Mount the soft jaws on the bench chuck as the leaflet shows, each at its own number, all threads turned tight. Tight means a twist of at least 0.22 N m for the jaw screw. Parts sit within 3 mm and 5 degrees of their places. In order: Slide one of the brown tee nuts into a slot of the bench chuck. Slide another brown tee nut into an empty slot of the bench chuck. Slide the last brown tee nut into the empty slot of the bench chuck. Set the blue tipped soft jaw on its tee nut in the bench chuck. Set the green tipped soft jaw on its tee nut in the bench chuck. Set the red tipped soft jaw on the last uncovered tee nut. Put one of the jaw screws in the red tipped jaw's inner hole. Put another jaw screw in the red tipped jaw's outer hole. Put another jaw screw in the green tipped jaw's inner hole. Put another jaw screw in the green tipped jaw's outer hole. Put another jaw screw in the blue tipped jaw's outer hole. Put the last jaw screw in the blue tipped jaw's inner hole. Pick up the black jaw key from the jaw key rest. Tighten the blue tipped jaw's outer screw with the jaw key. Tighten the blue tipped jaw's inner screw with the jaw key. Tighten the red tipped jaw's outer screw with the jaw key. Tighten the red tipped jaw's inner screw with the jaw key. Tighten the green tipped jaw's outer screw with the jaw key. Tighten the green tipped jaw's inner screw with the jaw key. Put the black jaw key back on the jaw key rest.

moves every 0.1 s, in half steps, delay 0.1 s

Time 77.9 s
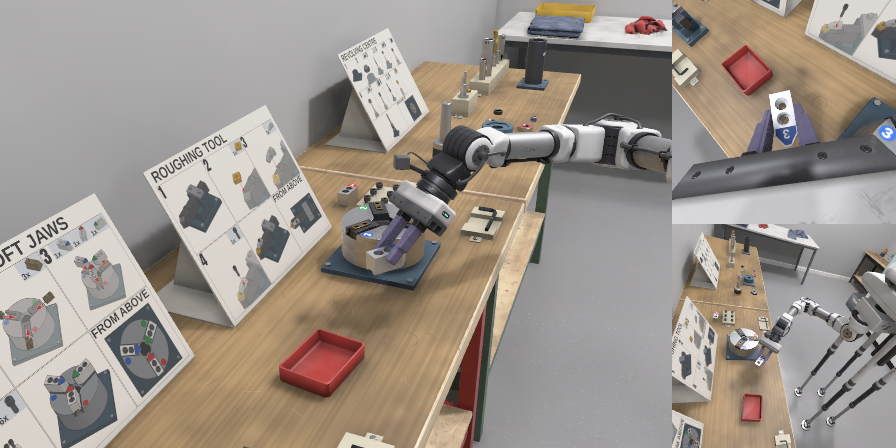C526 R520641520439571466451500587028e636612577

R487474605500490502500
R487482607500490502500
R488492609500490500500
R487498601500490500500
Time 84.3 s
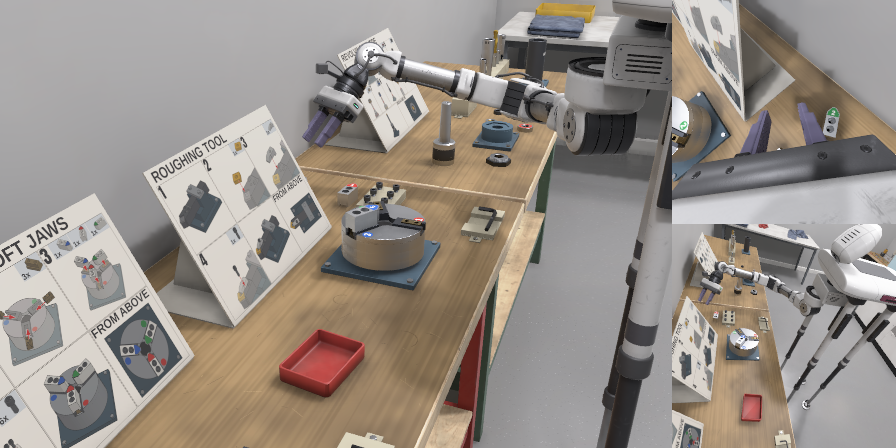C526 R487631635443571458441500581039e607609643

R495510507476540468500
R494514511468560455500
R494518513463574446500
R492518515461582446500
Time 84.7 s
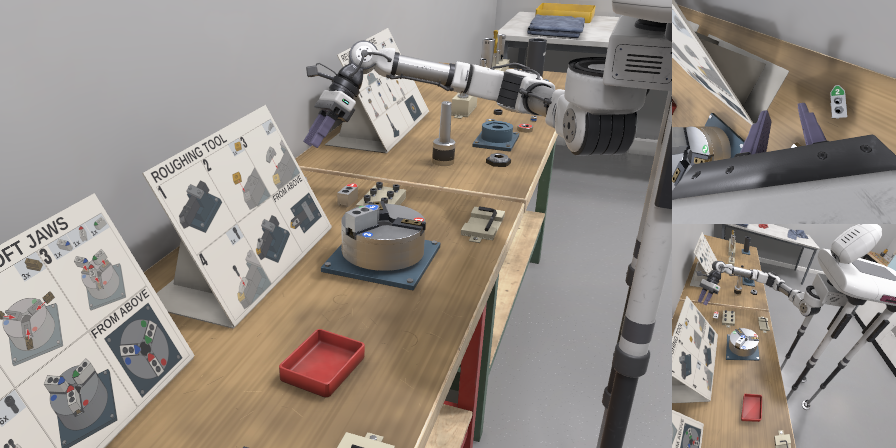C526 R486633637449577463474527593039e605604643

R490520517463584446503
R489524521467588449500
R487524520471590451500
R487524520474592454500
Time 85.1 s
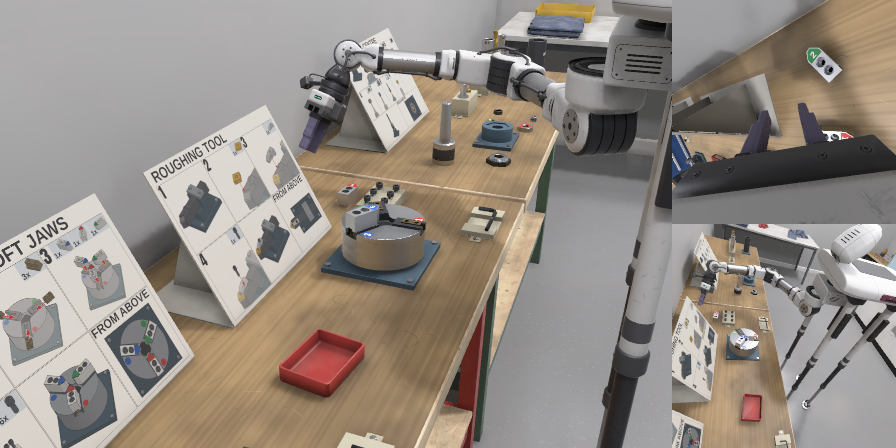C526 R484638641460587471546547575039e597594642

R487524522478594454500
R487526522480596457500
R487526522483598461500
R489526523487600464500
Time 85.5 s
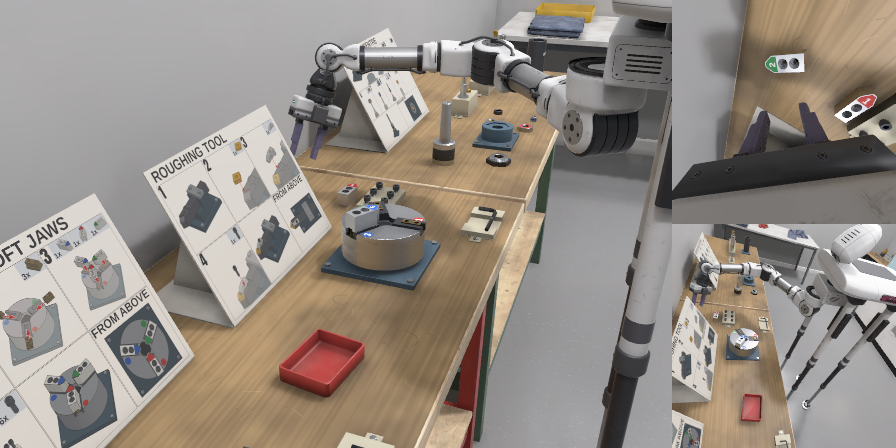C526 R481643645473594480594531517042e587587639

R489524523491600466500
R487524522494600469500
R487524522496602469500
R489522521500604472500
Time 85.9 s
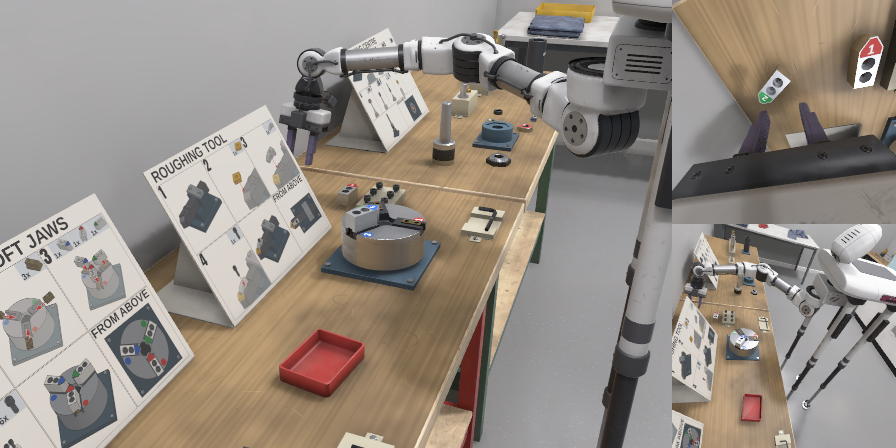C526 R479648650485598490584507446042e576583633

R489522519503602476500
R491520517507588481500
R494522513506570485500
R495528507505542493500
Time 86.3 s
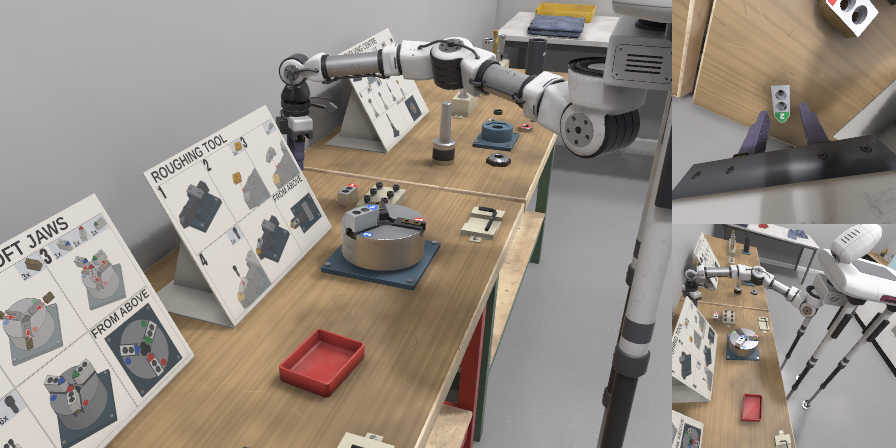C526 R477653654498600498530499405042e563584625

R495534505
R497524504
hold
hold
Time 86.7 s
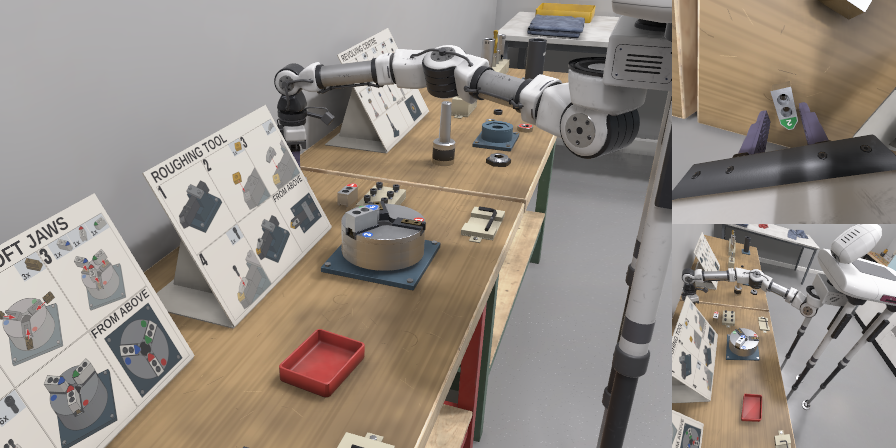C526 R476658655500600500518500402042e559588623

hold
R500514498
R498526498500500500497
R498532498
R498526498
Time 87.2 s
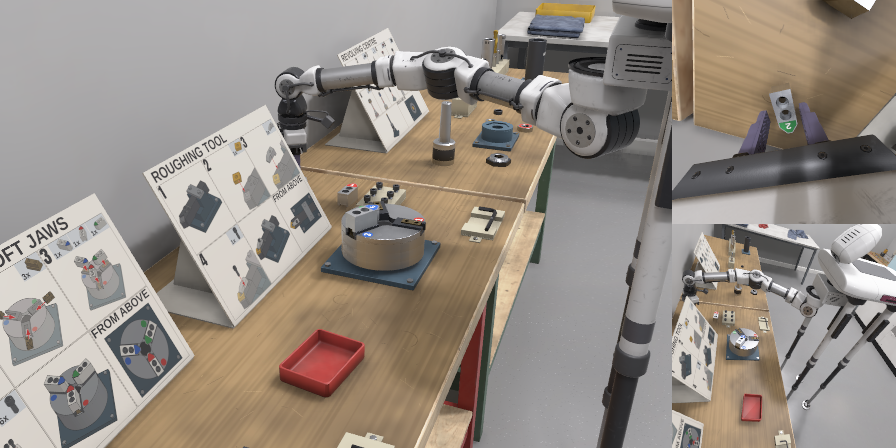C526 R476661655500600500518500402042e559589623

R498516498
R498506500
hold
R500500500500500500461
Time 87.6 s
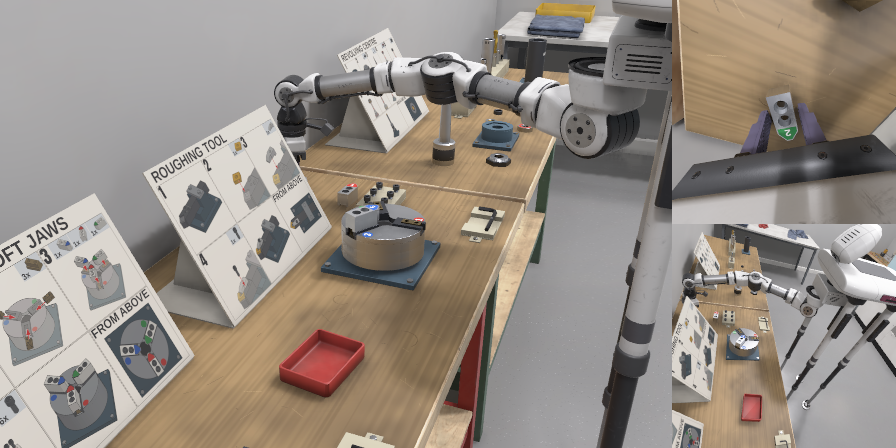C526 R476665655500600500518500402039e559591622

hold
hold
hold
R500498500
R500488500
